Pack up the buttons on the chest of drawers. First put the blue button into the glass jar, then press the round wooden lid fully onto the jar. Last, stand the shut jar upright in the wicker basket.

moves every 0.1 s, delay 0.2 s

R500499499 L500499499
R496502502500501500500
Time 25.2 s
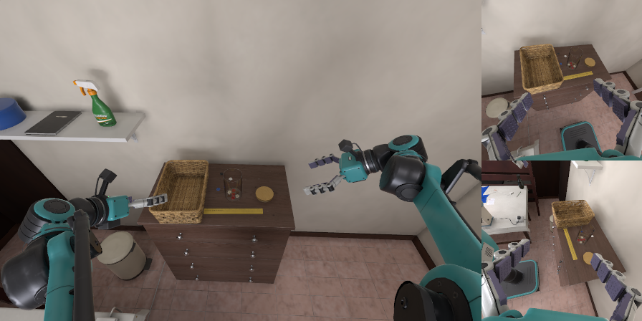C542 R554618360425562524537508593116e553553253 L432625344528566569595473487116e478558219

R491507507500503500500
R481516517501507499500
R471526527501511499500
R463533535501514498500
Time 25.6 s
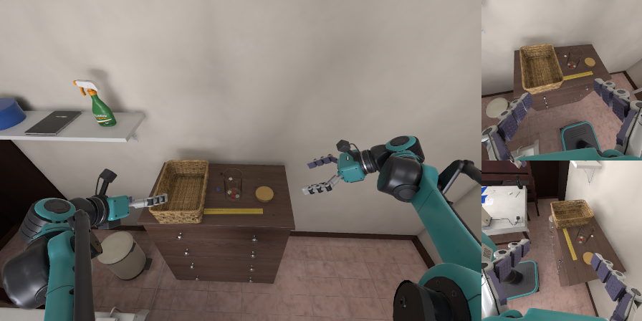C542 R552620362426562526539508592116e553553254 L432625345528566569596473487116e478558219

R458538539501516498500
R457540541502517498500
R456541542502517498500 L499498498
R456541542502517498500
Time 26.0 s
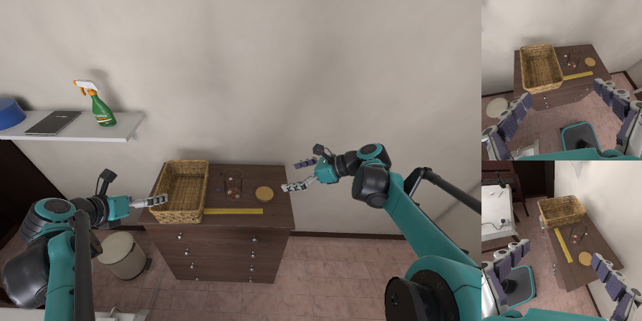C542 R540632374432563538553507585116e552554257 L432626344528566569596473487116e478558219

R456541542502517498500
R455541542502517498500
R456541542502517498500 L500499499
R456541542502517498500
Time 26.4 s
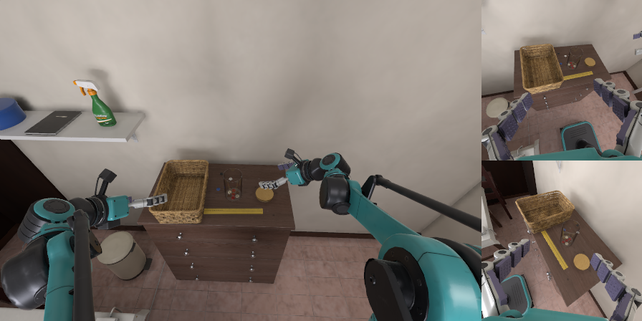C542 R527646388441564550567504574116e551556266 L432625344528566569596473487116e479558219

R457541542502517498500
R458540542502515498500
R461539541502513498500
R464537540501511499500
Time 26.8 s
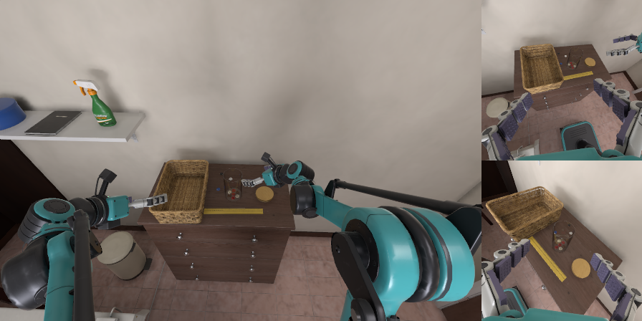C542 R513659401452564560579502561116e546561279 L432625344528566569596473487116e479558219

R468535538501509499500
R472533536
R475532535501504499500
R478530533
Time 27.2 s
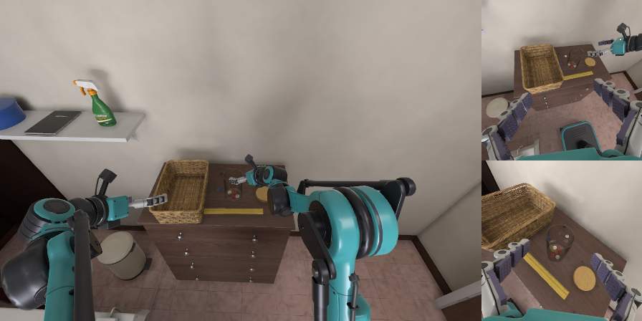C542 R502671414460564566585500552116e540569293 L432625344528566569596473487116e479558219

R480529532
R483526529
R485522524
R490515517
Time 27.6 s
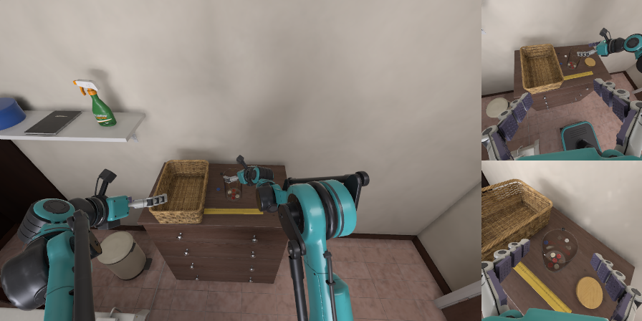C542 R496681424461564567586500551116e536579303 L432625344528566569596473487116e479558219

hold
R498502503
R500499500
hold
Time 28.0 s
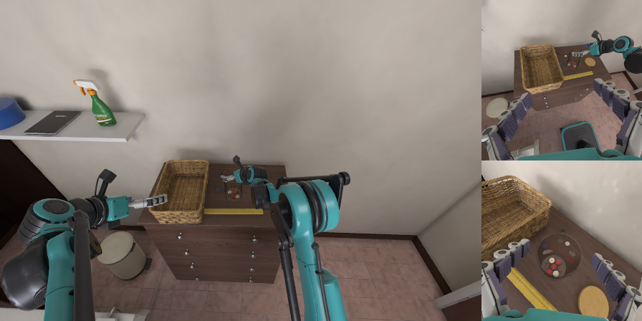C542 R493685429461564567586500550116e534584307 L432626344528566569595473487116e479558219

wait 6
R501497498
R501496498
hold
R501497498
